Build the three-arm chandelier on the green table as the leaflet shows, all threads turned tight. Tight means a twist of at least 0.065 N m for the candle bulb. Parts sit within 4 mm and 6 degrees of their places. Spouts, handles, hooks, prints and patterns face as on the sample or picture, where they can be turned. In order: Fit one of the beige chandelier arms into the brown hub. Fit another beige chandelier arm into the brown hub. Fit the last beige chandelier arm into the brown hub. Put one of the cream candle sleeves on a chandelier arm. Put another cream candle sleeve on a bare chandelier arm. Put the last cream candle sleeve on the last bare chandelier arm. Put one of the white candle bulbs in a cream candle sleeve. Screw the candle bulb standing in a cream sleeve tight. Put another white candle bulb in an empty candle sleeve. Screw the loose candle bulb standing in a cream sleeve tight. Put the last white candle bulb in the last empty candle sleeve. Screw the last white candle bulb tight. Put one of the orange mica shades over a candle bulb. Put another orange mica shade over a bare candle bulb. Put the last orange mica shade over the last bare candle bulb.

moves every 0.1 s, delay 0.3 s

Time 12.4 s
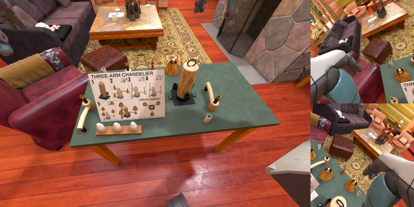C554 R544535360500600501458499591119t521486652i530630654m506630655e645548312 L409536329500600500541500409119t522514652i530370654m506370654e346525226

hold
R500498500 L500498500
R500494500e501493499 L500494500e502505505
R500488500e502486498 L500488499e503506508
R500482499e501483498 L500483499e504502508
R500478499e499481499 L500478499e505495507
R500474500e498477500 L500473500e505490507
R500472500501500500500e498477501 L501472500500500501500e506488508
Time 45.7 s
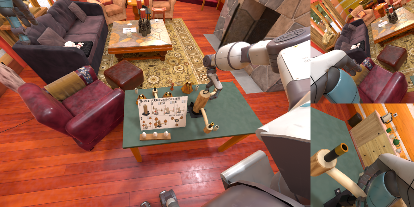C554 R599677396470592476560498420014t521540652i534576655m509574653e614558344 L397543354500600500541500409119t522514652i530370654m506370654e357566262

hold
hold
R499503499501500499500
R499506499502500498500
R498508498503500498500
R498509498503500498500i496478491m499488496
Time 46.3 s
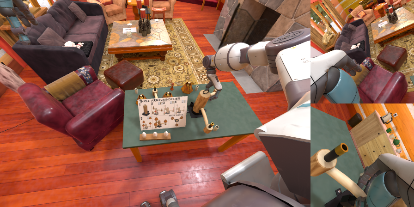C554 R599678396470592476560498420014t521540652i534576655m509574653e613558344 L397543354500600500541500409119t522514652i530370654m506370654e357566262

R498510499501500498500
R498510500499500498500
R498511499501500498500
R498511498503500498500
R498511498501500499500
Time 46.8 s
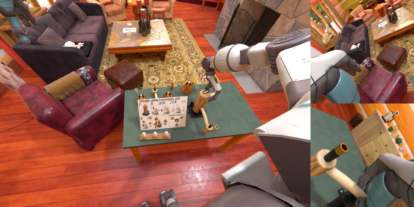C554 R599681396473594479560499420014t521540652i534576655m508574654e612560345 L397543354500600500541500409119t522514652i530370654m506370654e357566262

R497511499499500499500
R497510499
R497509499501500499500t505534486i497481493m499485493
hold
R497509498
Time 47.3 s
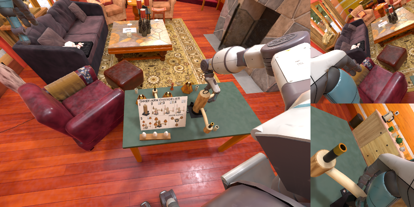C554 R599684396475594479560498420014t521540652i534576655m508574653e611561345 L397543354500600500541501409119t522514652i530370654m506370654e357566262

hold
hold
R497504498t504527490i497485495m500488495
R497500498t501509498i499495499m500496499
R497499499t499500500i500501500m499500500
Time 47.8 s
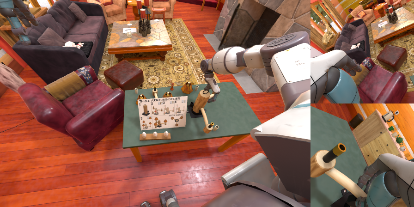C554 R599684396475595480560499420014t520540652i534576655m508574653e611561345 L397544354500600500541500409119t522514652i530370654m506370654e357566262

Rt499499500m499501500
R497500499500500500500m500501500
R498500499t500500499i500500499
Rt500498500i500502500m500503500
Rt500496500i500504500m500504500
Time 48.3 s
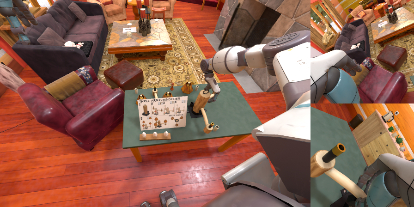C554 R599684395475595480560499420018t521538653i535578655m508575653e612560344 L397543354500600500541500409119t522514652i530370654m506370654e356566262

Rm500504500
R500499500t500498500m500502500
R501490500t500497501i499503500m501504501
R502479502m501504501
R504465503t501498500
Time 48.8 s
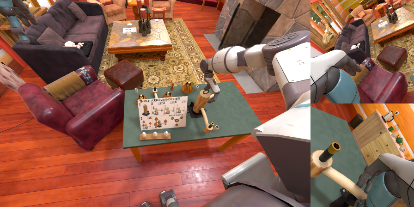C554 R598684395475595480560499420026t521535653i535582655m508579653e612560344 L397543354500600500541501409119t522514652i530370654m506370654e357566262

R505456504e516475494
R506449505m500501500e517473492
R504447506499501500500t500499500i500501500m500502500e516476491
R494451513501508497500t500497500i500503499m500503500e507481496
R483461520502516495500e495488504
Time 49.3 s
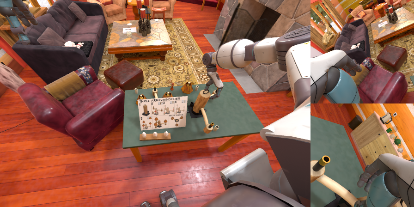C554 R600670396475595480560499420032t521532653i534585655m509584654e618552342 L397543354500600500541500409119t522514652i530370654m506370654e357566262

R470472529503521493500i500501500e481494513
R462482533503523492500m500501500e469499521
R456490534502524492500e462503524
R454493533502524492500e459505523
R452497528501523491500e457508522
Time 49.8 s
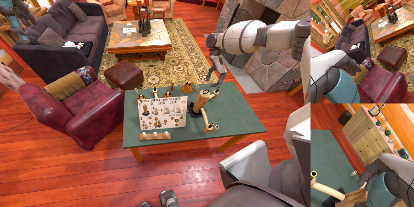C554 R594647405478597489542499409038t521529653i534587654m509587654e619543342 L397543354500600501541501409119t522514652i530370654m506370654e356566262

R449497525501523491500e457507519
R447502519500523492500
R445505514500524492500
R444508506499524492500
R445511499498523492500
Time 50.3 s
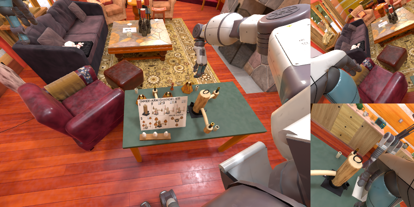C554 R567643423494600499495498400038t521529653i534587655m509587654e592547356 L397543354500600500541500409119t522514652i530370654m506370654e357566262

R447515491497523492500
R448517485497523492500
R452520480496524493500e491505501
R455523477495524494500e494506500
R459526475495523495500
